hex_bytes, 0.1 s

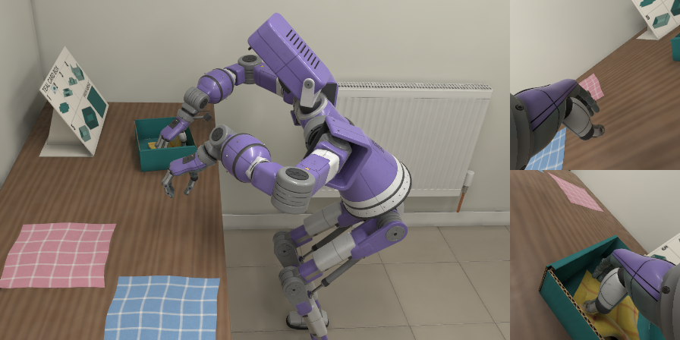R -237 1028 1689, 0 100 0, -81 0 -59, 49, tips 15 15 124, 21 79 126, 4 79 125, -12 80 121. L -170 919 1311, -14 99 -2, 99 14 9, 27, tips 15 -26 124, 21 -68 125, 4 -68 126, -13 -68 121. Base. Camera 1051, 3 54 84, 100 -6 0

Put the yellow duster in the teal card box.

7FF7FF8098008008007CF800800800800800800800800800800800800800800800800800800B98800800800800800800800800800800800800800800800
